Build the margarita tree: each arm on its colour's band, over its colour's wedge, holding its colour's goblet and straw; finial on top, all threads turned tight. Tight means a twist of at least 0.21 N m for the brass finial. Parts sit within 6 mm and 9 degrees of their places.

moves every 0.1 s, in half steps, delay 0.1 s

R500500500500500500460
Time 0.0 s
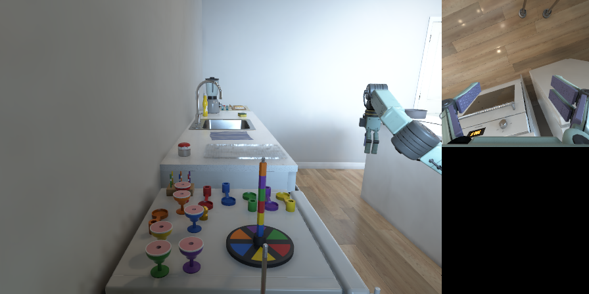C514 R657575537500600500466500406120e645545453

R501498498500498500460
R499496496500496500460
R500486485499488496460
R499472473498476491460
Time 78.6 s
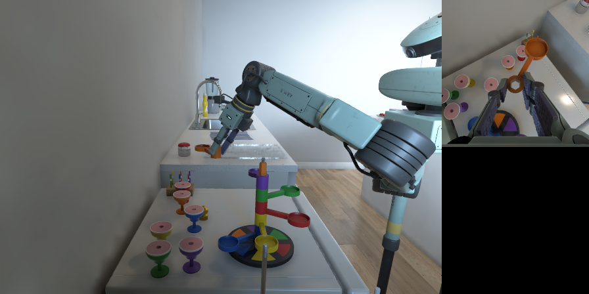C514 R497548452453585523545500589028e572531368

R535452477500454500500e498488508
R546462444500464500500
R557472416500474500500
R562476401500480498500
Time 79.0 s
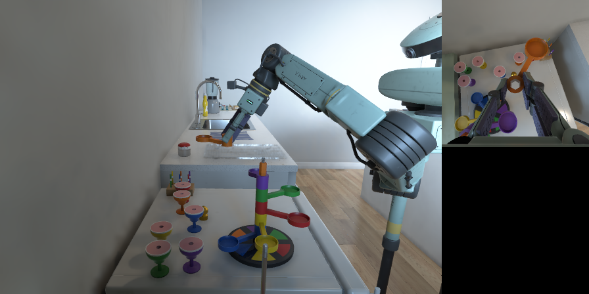C514 R507539442447584509518500598028e578528365

R566480395500482498500
R566482393500484498500e594512450
R558488406500486498500
R551496420500488498500
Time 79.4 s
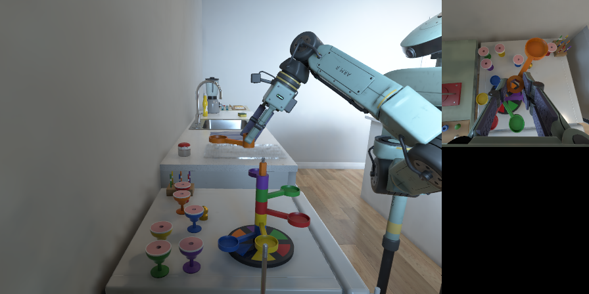C514 R521535420447585503506500600028e597531355

R532506449500492498500
R517514471500496498500
R506512488
R502506496
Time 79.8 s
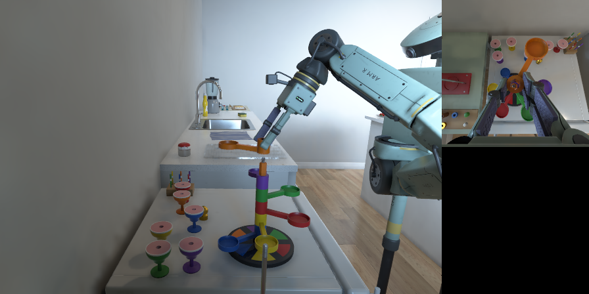C514 R525537413447585501502500600028e603535352

hold
hold
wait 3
R500504500
R500508500498500502500
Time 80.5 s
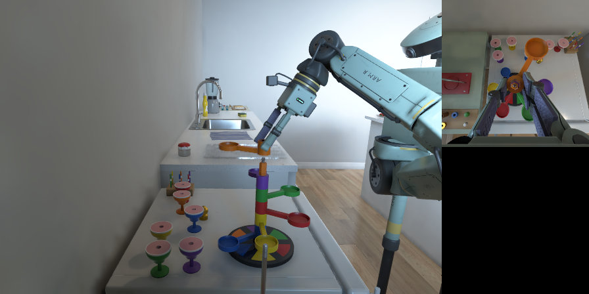C514 R526537413447585501502500600028e604535352

R498514498
R498518498
R500526498
R500532500
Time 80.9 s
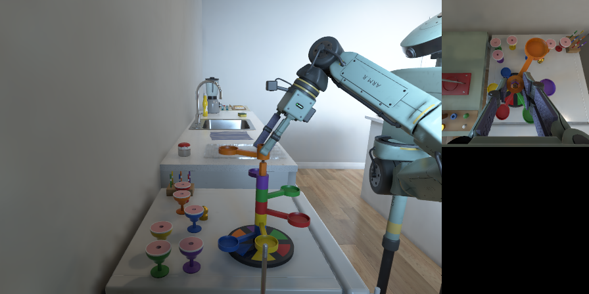C514 R525541412447585501502501600028e604536351

R500544500
R500550500
R500538500
R500518500500500500517
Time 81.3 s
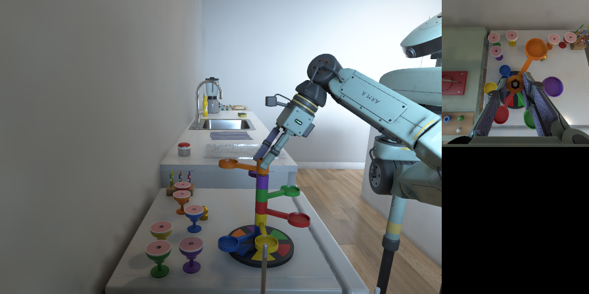C514 R525550412447584500502501600028e605541349

R500506500
hold
hold
hold
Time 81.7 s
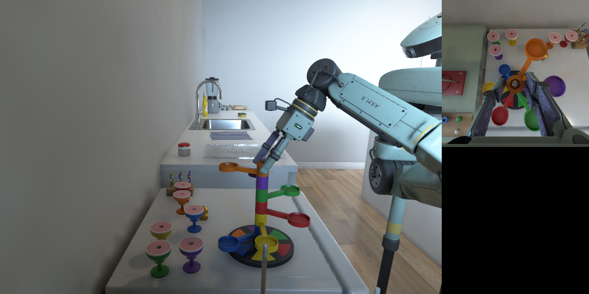C514 R525552412447584500502501600046e606543348

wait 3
R502498500
R504494500
R512480500
R518468499
